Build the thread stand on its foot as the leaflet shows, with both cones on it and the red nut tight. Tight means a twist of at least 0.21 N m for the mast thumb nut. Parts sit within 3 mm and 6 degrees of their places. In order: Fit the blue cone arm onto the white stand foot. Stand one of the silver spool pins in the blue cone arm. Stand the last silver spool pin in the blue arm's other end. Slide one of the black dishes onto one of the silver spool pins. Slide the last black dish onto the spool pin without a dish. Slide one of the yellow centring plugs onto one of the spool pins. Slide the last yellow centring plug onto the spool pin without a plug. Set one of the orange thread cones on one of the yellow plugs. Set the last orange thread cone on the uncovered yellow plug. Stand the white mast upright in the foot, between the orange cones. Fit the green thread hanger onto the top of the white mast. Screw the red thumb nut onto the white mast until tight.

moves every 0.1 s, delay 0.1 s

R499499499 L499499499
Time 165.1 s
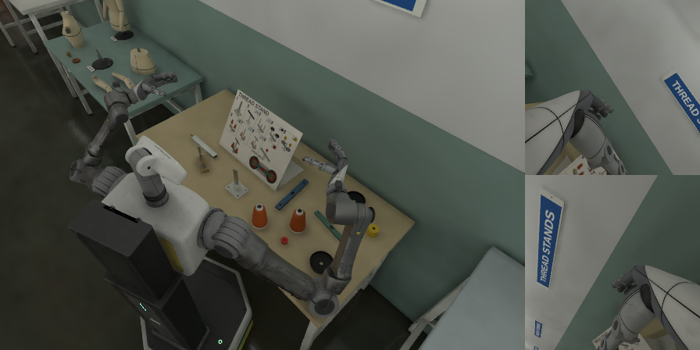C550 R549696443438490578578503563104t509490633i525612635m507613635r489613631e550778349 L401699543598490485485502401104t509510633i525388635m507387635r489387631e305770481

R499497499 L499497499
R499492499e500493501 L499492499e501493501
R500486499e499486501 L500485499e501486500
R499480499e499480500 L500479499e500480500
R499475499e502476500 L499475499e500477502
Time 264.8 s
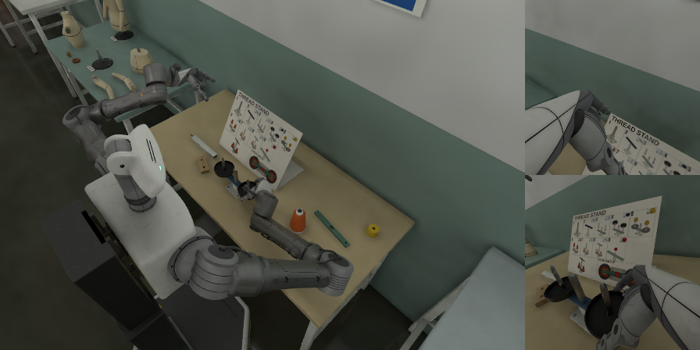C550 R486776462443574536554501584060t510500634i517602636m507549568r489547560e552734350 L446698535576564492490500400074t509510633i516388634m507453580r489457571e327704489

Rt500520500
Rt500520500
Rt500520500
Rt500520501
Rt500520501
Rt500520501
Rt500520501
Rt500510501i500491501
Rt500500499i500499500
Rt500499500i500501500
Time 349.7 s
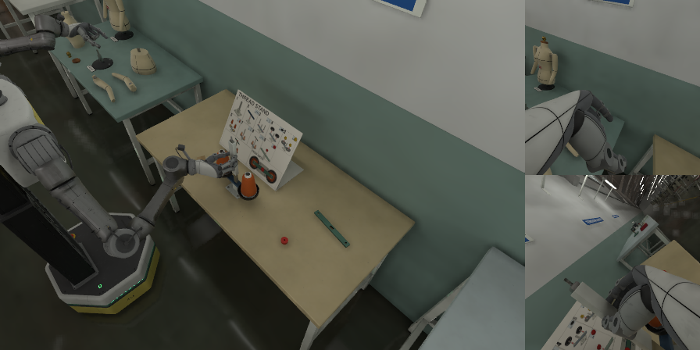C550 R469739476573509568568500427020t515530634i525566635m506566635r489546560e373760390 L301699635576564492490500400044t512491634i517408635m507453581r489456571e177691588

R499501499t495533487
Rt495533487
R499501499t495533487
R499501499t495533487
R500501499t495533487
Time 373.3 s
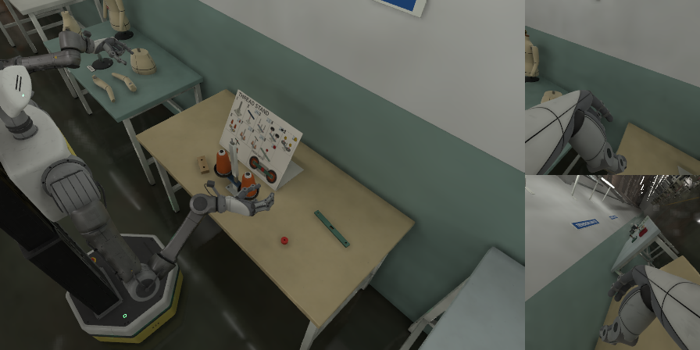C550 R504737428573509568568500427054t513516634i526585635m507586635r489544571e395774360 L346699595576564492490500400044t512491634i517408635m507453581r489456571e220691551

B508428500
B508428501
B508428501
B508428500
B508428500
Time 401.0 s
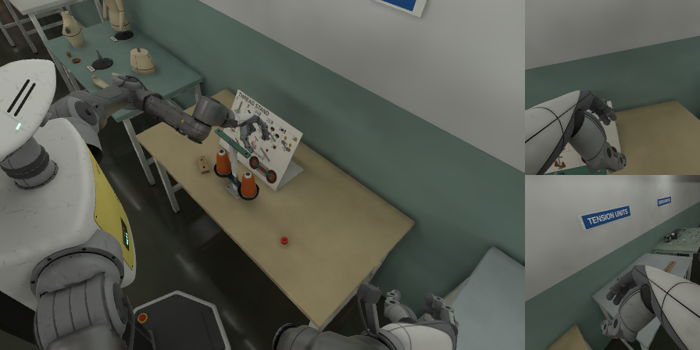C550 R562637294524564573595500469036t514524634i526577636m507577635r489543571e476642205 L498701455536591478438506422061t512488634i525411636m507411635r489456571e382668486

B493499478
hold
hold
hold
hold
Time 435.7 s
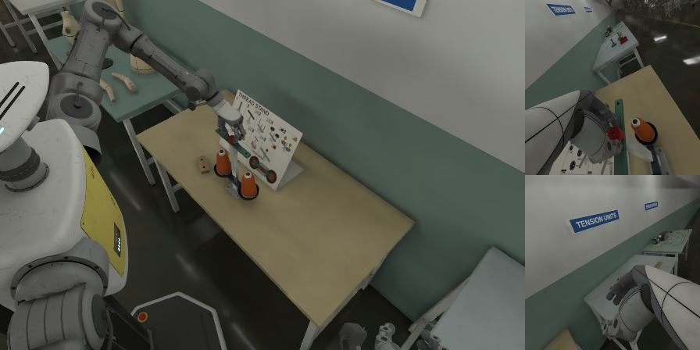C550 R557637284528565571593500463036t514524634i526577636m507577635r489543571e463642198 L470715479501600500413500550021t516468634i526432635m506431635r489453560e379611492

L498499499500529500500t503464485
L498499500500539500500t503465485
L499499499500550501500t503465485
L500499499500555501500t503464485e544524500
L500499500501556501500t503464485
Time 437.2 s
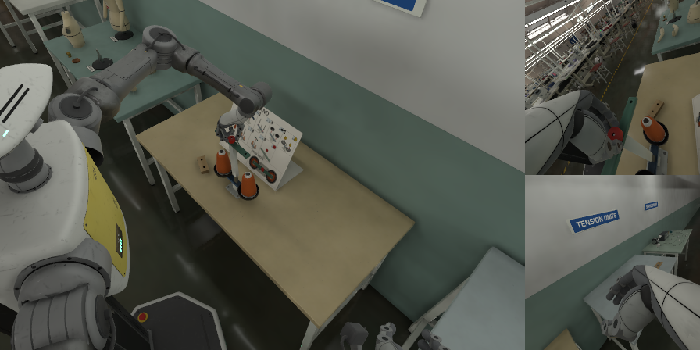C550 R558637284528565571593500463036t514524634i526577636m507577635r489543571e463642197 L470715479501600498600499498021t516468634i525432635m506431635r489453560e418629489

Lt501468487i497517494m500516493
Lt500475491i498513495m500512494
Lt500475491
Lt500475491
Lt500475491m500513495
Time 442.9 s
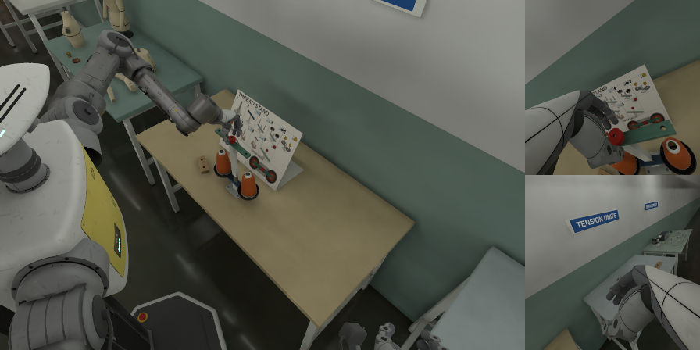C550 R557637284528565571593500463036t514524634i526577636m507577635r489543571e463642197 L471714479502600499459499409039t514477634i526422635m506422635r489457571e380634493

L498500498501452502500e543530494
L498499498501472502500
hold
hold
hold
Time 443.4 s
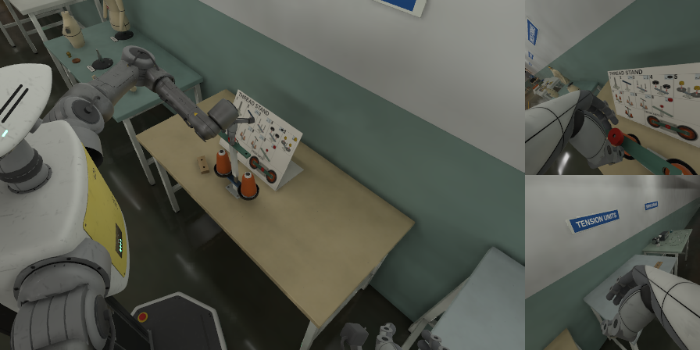C550 R558637284528565571593500463036t514524634i526577636m507577635r489543571e463642197 L471714479501600500514500401039t514477634i526422635m506422635r489457571e395646491

hold
L500500500
hold
hold
L499500500
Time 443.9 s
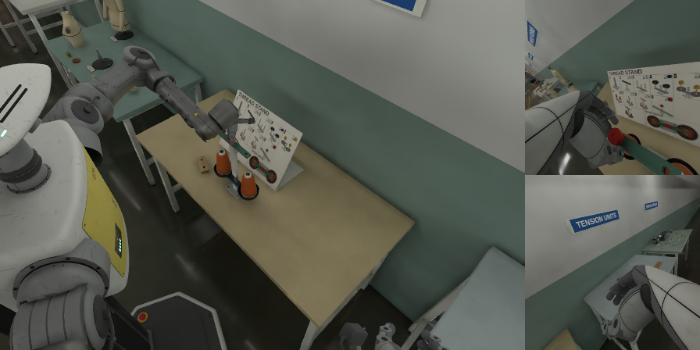C550 R558637284528565571593500463036t514524634i526577636m507577635r489543571e463642197 L471714478501600500514500401039t514477634i526422635m506422635r489457571e396646491

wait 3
L499500500t501496500i500503500m500504500
Lt501495500i500504500m500505500
L498500500i500504500m500505500
Lt501496500i500504500m500505500
Li500504500m500505500
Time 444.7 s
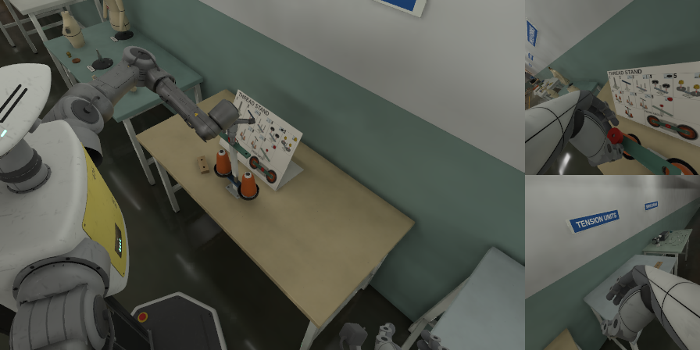C550 R557637284528565571593500463036t514524634i526577636m507577635r489543571e463642197 L471715479501600500514500401032t515474634i526425635m506426635r489457571e396646491

Lt501497500i500504500m500505500
Lt500501500i500504500m501500500
Li500504500
Li500504500
Lt500497500i499500500m500502500
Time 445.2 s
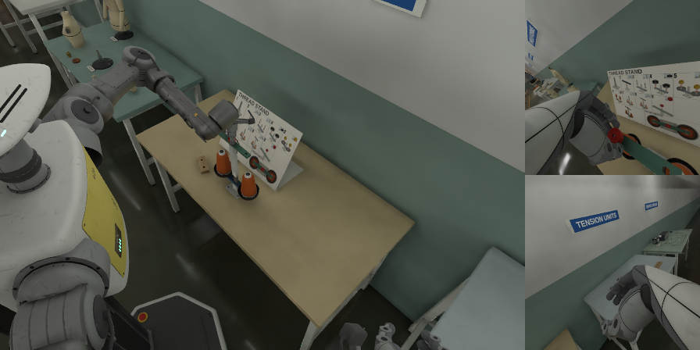C550 R557637284528565571593500463036t514524634i526577636m507577635r489543571e463642197 L471715479501600500514500401027t515473634i526432635m507429636r489457571e396646491

Lt501485496i499505498m499508497r500500498
Lt502480494i498507497m499510496r500500497
Lt502479494i499509497m499510496r500500497
Lt502477493i498511497m500512495r500500497
L498499500t502474491i498512496m500514494r500500497
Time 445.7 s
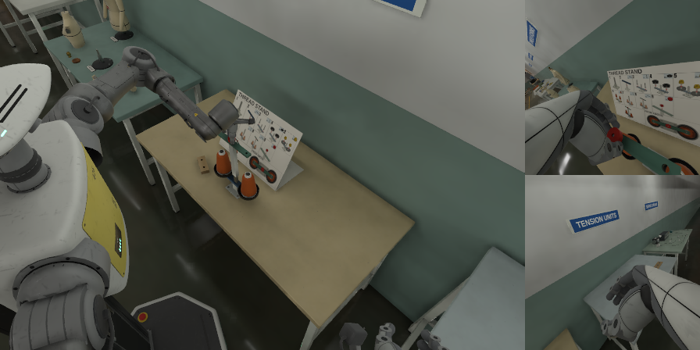C550 R557637284528565571593500463036t514524634i526577636m507577635r489543571e463642197 L471715479501600500514500401022t515470634i526433635m506431635r489457568e396646491

Lt502473491i498512496r500500497
Lt502472490i498513495m499515493r500499497
L499499500t502471490m499516494r500499497
L499499500500515500500t502471489i498514495m499516493r500499497
L499499500500536500500t502471489r500499497
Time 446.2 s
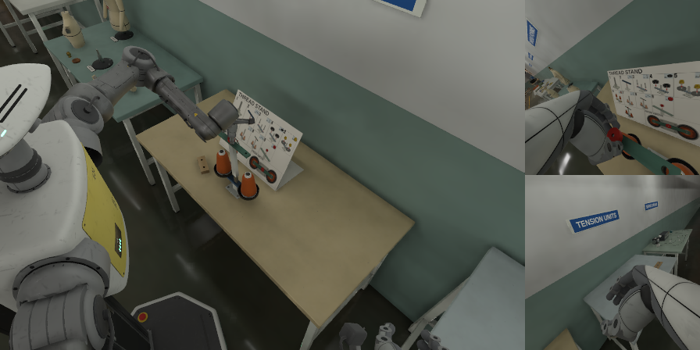C550 R557637284528565571593500463036t514524634i526577636m507577635r489543571e463642197 L471715479501600500511500401021t515470634i526434635m507431635r489456563e396646491

L498499499500549500500t503468488i497514495m499517493
L497499499500553500500t503464485i497516494m498519491r500499499e459465504
L498499499499553499500t503463485i497517494m498520491r500498499
L499499499499552499500t503463485
L498499500500553499500t503464485
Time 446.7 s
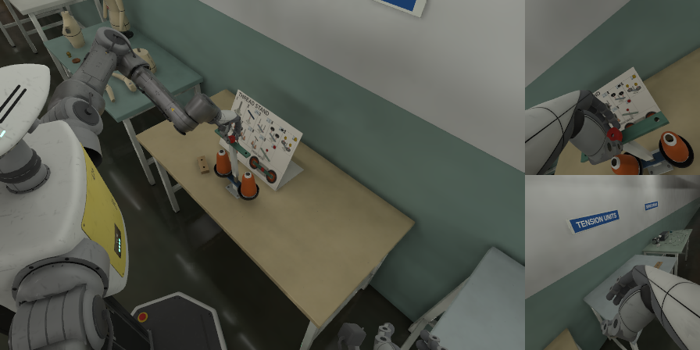C550 R557637284528565571593500463036t514524634i526577636m507577635r489543571e463642197 L471715478500600500429500429020t515469634i527435635m505431635r489454560e378632493

L498499500500553499500t503464485
L498499500499546499500t503464485
L498499500499537499500t503464485
L498499500499532500500t503464484
L499499500499528500500t503464484e520477500
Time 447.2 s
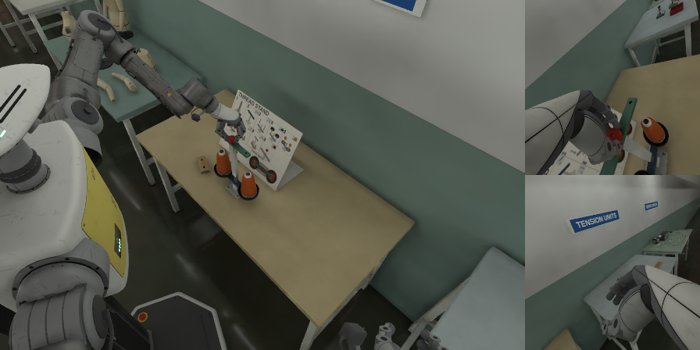C550 R557637284528565571593500463036t514524634i526577636m507577635r489543571e463642197 L470715478500600500400500505020t515469634i527435635m505431635r489453560e371619492

L499499500500523499500t502464484
L499499501500519499500t502464485
L499499501500517500500t502464484m501521490
L499499500501516501500t502464484
L499499498500517501500t502464484
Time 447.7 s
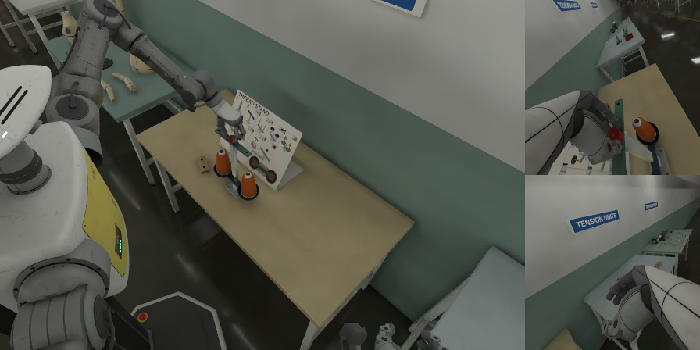C550 R557637284528565571593500463036t514524634i526577636m507577635r489543571e463642197 L470715479501600500410501543020t515469634i527435635m507431635r489453560e380608491

L498499499500519501500t502464484m498520490
L498499499500529501500t502464484
L499499499500540501500t502464484
L500499499500547501500t502464484e531520503
L500499500500550501500t502464484m500521490
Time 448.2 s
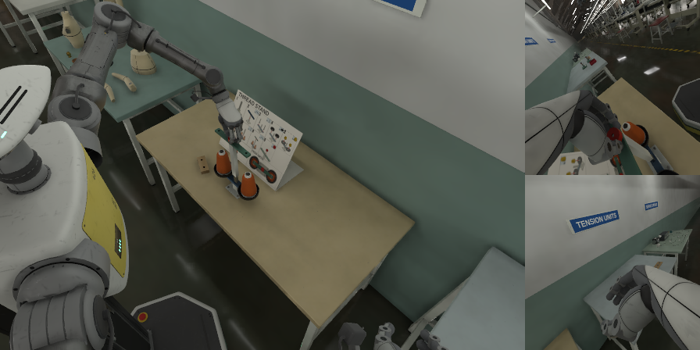C550 R557637284528565571593500463036t514524634i526577636m507577635r489543571e463642197 L470715478501600501445500583020t515468634i527435635m506431635r489453560e386613493

L500499500500552501500t502464484e542519499
L499499500500552501500t501464484i496516493
L499499500501552501500t501464484m499520490e543513494
L499499500501552501500t501464484
L499499500501552501500t501464485
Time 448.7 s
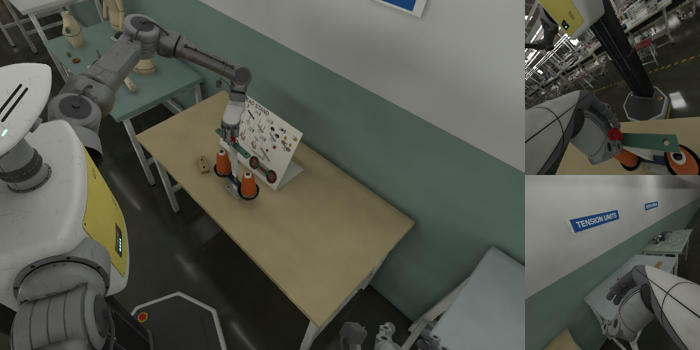C550 R557637284528565571593500463036t514524634i526577636m507577635r489543571e463642197 L470715478502600499527500596020t515469634i527435635m507431635r489453560e405622492

L499499500502553501500t501464485e532507492
L499499501502553501500t501464485
L500498501502552500500t501464485
L500498500502552500500t501464485e515500495
L500499500502552500500t501464485
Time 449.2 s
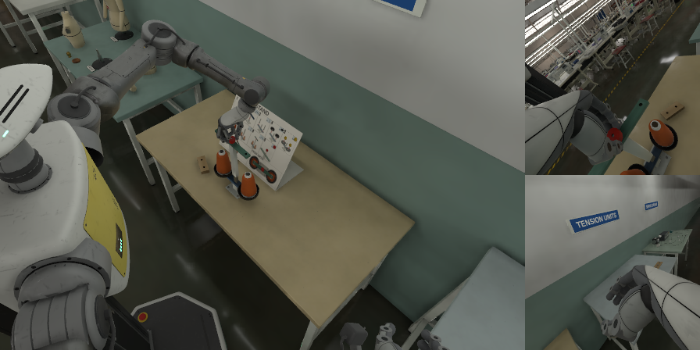C550 R558637284528565571593500463036t514524634i526577636m507577635r489543571e463642197 L470715479501600499598499522020t515469634i527436634m508431635r489453560e418625489

L500498500501537500500t501464485i496515494
L499498500501516500500t501464485
Lt501464485
Lt501464485
L499499500t501464485
Lt501464485
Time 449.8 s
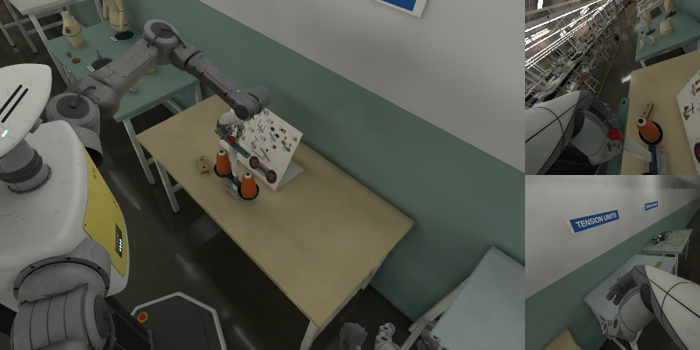C550 R557637284528565571593500463036t514524634i526577636m507577635r489543571e463642197 L470715479501600500598499479020t515469634i526435635m508431635r489453560e420624488

Lt501464485
L498498500t501464485
Lt501464485
Lt501464485
Lt501464485
Lt501464485
Lt500475491i498510496m499514494
Lt500494499i499502499m500503499
Lt500501500i500499500m500499500
hold
Lt500500499
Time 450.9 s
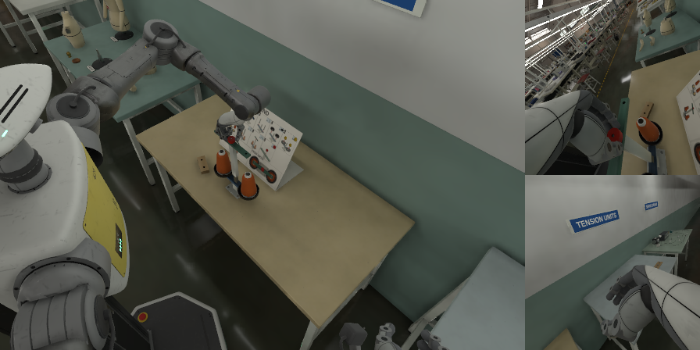C550 R557637284528565571593500463036t514524634i526577636m507577635r489543571e463642197 L470715479501600500598499479024t515471634i526433635m508429636r489453560e420624488

Lt500500499i500499500m500500499
Lt500502500i500497500m500497500
Lt499506500i500491500m500493499r500502504
Lt499506500i500490500m499492499r500503507
Lt499504500m499496500r500503507
Lt500501500r500501506
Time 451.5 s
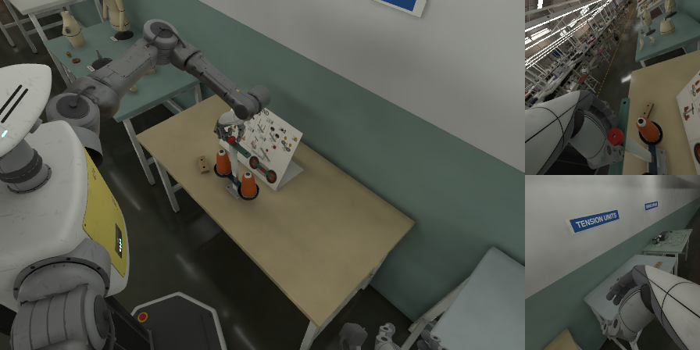C550 R557637284528565571593500463036t514524634i526577636m507577635r489543571e463642197 L470714479501600500598499479039t514477634i526424635m507422635r489456565e420624488

Lt500499501r500501504
Lr500500503
Lt500499500r500500502
hold
hold
L498499500500493500500
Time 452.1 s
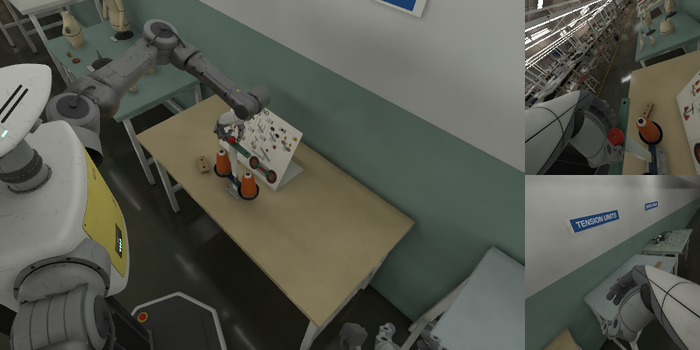C550 R557637284528565571593500463036t514524634i526577636m507577635r489543571e463642197 L470714479501600500598499479039t514477634i526422635m507422635r489456571e420624488

L498500500500472500500
L498500500500452500500e501501500
L499499500499444500500
L499499500499443500500
L498499500499442500500e480499506
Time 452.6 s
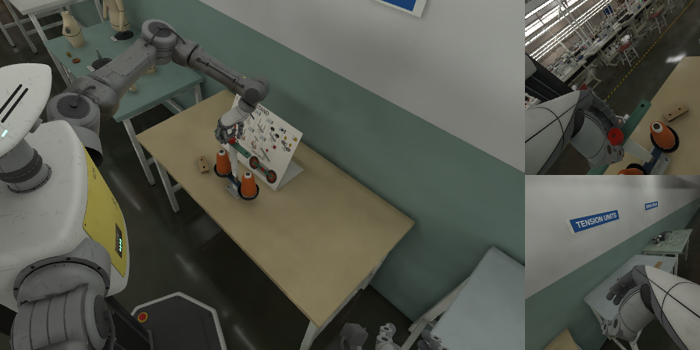C550 R558637284528565571593500463036t514524634i526577636m507577635r489543571e463642197 L470715479500600500593499538039t514477634i526422635m507422635r489456571e419624489

L497499500499442499500
L498498499499443499500
L498499499499443499500e462488506
L499499499499442499500
L500498499499442499500
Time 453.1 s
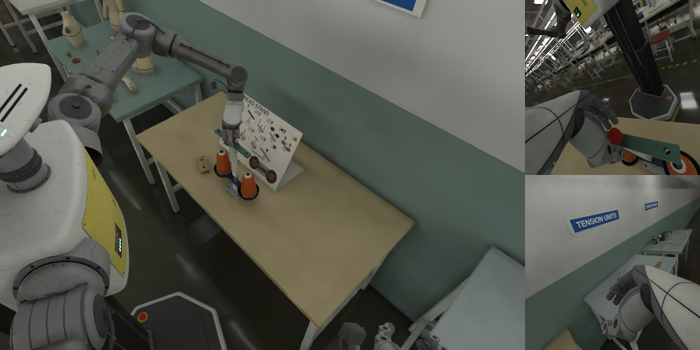C550 R557637284528565571593500463036t514524634i526577636m507577635r489543571e463642197 L470715478500600501500499600039t514477634i526422635m507422635r489456571e402621492

L499498500499442499500e460479500
L498499500500448499500
L499498499500465499500
L500498498499480498500
L500500499500486499500
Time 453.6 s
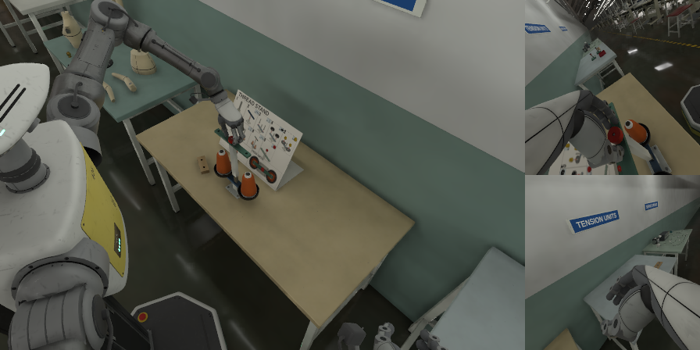C550 R557637284528565571593500463036t514524634i526577636m507577635r489543571e463642197 L470714478499600500427499568039t514477634i526422635m507422635r489456571e385611492

L499500499500487499500
L499499499500487499500
L498499500500487499500e501489498
L498499500500487500500
L500499500501487500500
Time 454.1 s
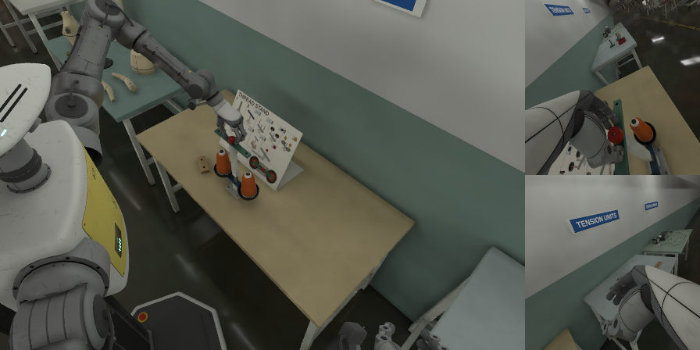C550 R557637284528565571593500463036t514524634i526577636m507577635r489543571e463642197 L470715478500600500412500547039t514477634i526422635m507422635r489456571e382607492

L500499498500487500500
L499499498499485499500
L498500500500482499500
L498500500500481499500e485518501
L499499501500481499500
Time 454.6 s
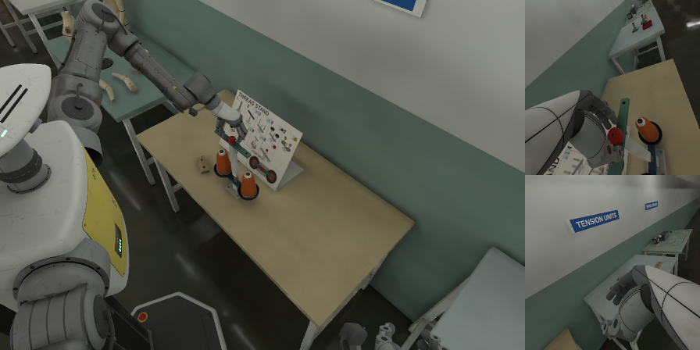C550 R557637284528565571593500463036t514524634i526577636m507577635r489543571e463642197 L470715478499600500402499518039t514477634i526422635m507422635r489456571e376612492

L500499500500481499500
L500500499500477499500
L500500500500463500500
L500499500500449500500
L500499500500443499500
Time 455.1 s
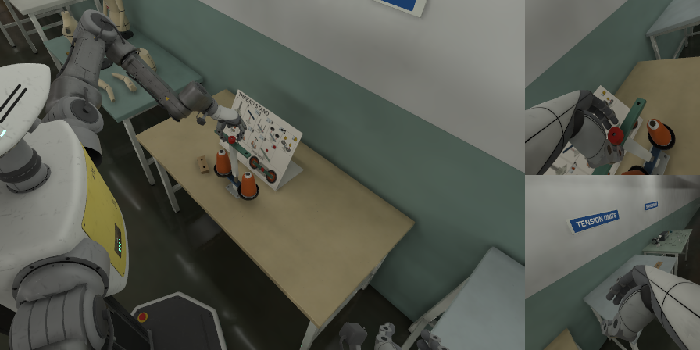C550 R557637284528565571593500463036t514524634i526577636m507577635r489543571e463642197 L470715478500600499406499465039t514477634i526422635m507422635r489456571e372619492

L500499500500442500500
L500500500500443501500
L499500500501443501500e550530499
L498500499501443502500
L499499499500450502500e544520495
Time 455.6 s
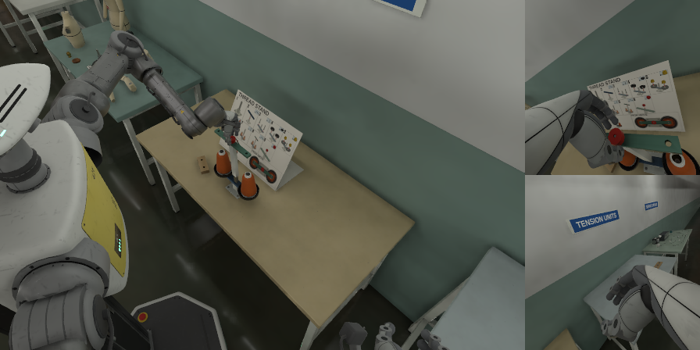C550 R557637284528565571593500463036t514524634i526577636m507577635r489543571e463642197 L471714479502600499486500401039t514477634i526422635m507422635r489456571e388635493

L499499498500471502500
hold
hold
hold
hold
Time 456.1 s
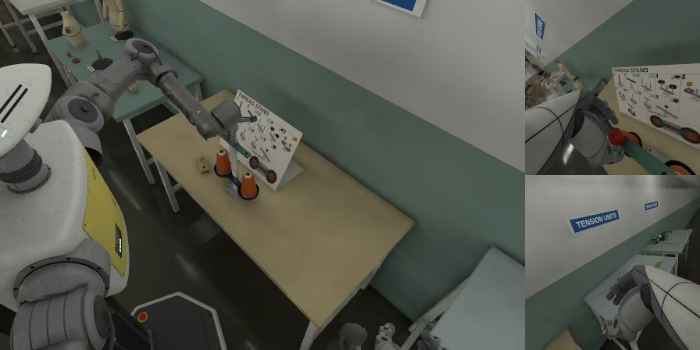C550 R557637284528565571593500463036t514524634i526577636m507577635r489543571e463642197 L471714479501600500523500403039t514477634i526422635m507422635r489456571e399640492

hold
hold
Lm500501500
L498500500t501497500i499503500m500504500
Lt501496500i499504500m500505500
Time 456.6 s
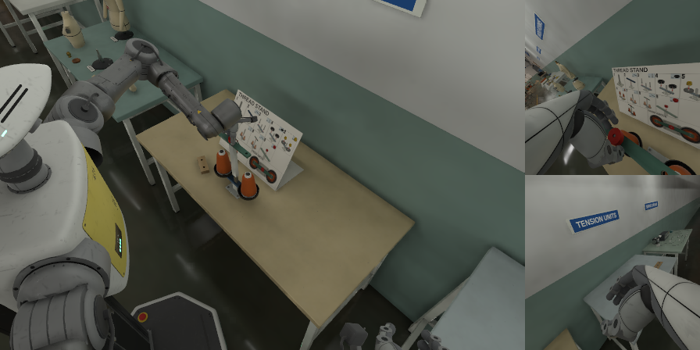C550 R557637284528565571593500463036t514524634i526577636m507577635r489543571e463642197 L471714479501600500522500403039t514477634i526422635m507422635r489456571e400640492

L499500500m500505500
Lt501497500i500503500m500505500
Lt500497500i500503500m500505500
Lt500497500i500503500m500505500
Lt500500501i500503500m500505500
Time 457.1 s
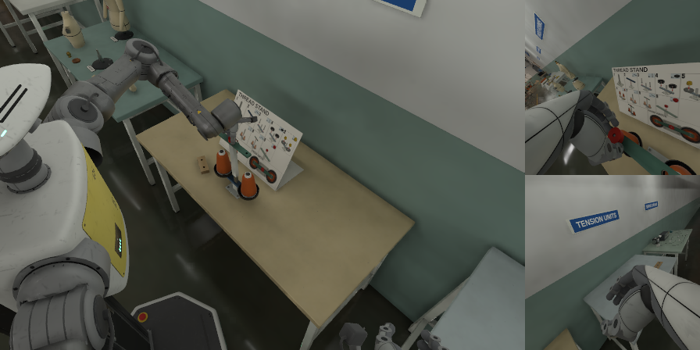C550 R557637284528565571593500463036t514524634i526577636m507577635r489543571e463642197 L471715479500600500522500403027t515472634i525428635m507430636r489456571e400640492

Lt500501500i500503500m500500499
Li500503501
Li500503500
Li500505500
Lt500498500i500502500
Lt501483496i499507498m500506498r500500498
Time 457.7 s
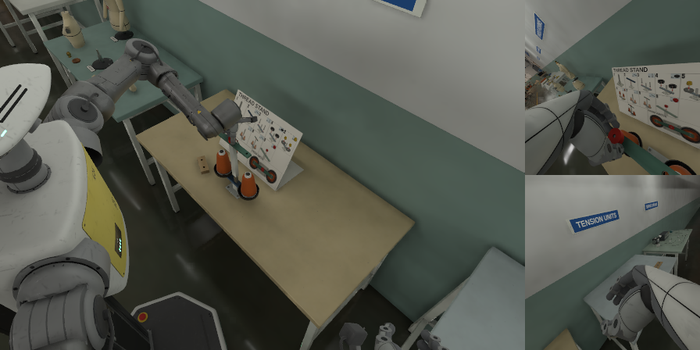C550 R557637284528565571593500463036t514524634i526577636m507577635r489543571e463642197 L471715479501600500522500403026t515474634i525433636m507430635r489456571e400640492

Lt502476494i499510497m499509497r500500497
Lt502481495i499509497m499507498r500500497
L499500500t502479494i498511496m499509497r500500497
Lt502475492i497513495m500511496r500500497
Lt502474491i497514495m500511495r500500497
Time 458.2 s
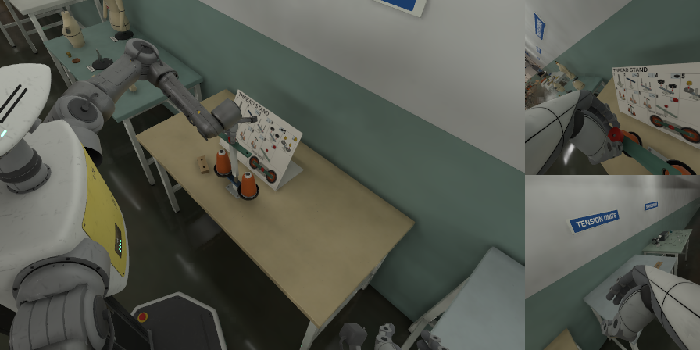C550 R557637284528565571593500463036t514524634i526577636m507577635r489543571e463642197 L471715479501600500522500403022t515470634i526433635m506432635r489456567e400640492

Lt502472490i498515495m500512495r500499497
Lt502473490r500499497
L499500500500514500500t502473491r500499497
L499500500500534500500t502473491r500499497
L498500500500545500500t502470489i497517494m500514494
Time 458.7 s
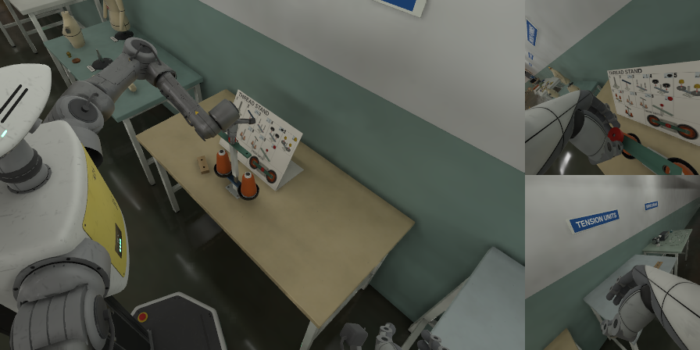C550 R558637284528565571593500463036t514524634i526577636m507577635r489543571e463642197 L471715478500600500507500400021t515470634i526433635m506432634r489455562e398640492

L497500499500549499500t503466486i497518493m499516493r500499498e464475503
L498500499500549499500t504463484i496520492m499517492r500499499
L498500500500549499500t504462484m499518492
L498500500499549499500t504463484
L498500500499549499500t504463484i497521492
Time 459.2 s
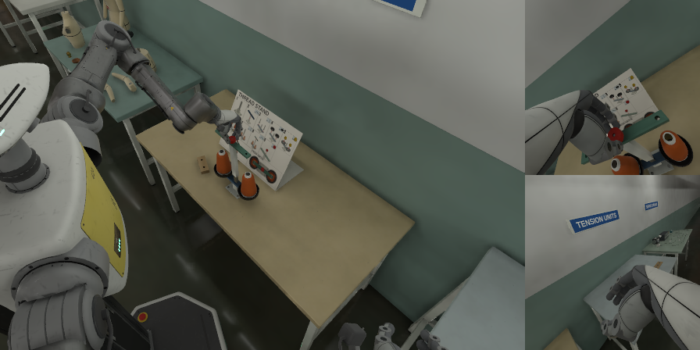C550 R557637284528565571593500463036t514524634i526577636m507577635r489543571e463642197 L471715478500600501433500426020t515469634i526433635m506432634r489454560e380627493

L498500500500550499500t504463484
L497500500500549500500t503463484
L498500500499539500500t503463484i495520492
L499500500499525499500t503463484
L499500500499517499500t503463484e510487500
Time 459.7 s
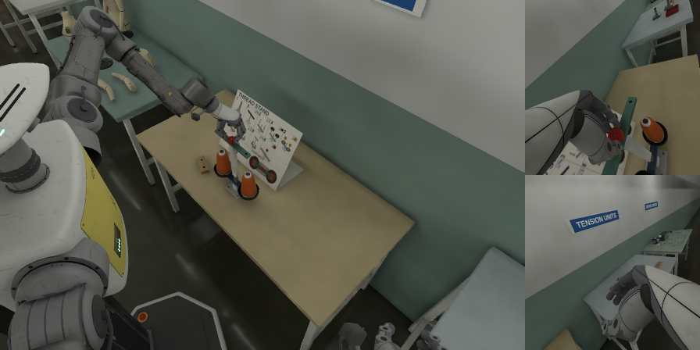C550 R557637284528565571593500463036t514524634i526577636m507577635r489543571e463642197 L470715478500600500400500506020t515469634i527434635m507432634r489454560e373616492

L498500500500515500500t504463484
L499500500500515500500t503463484
L499500500500515500500t503467487i496518493m499515493e523481499
L499500500500513500500t502473491i496515495m500512495
Lt502470489i496517494m500514494
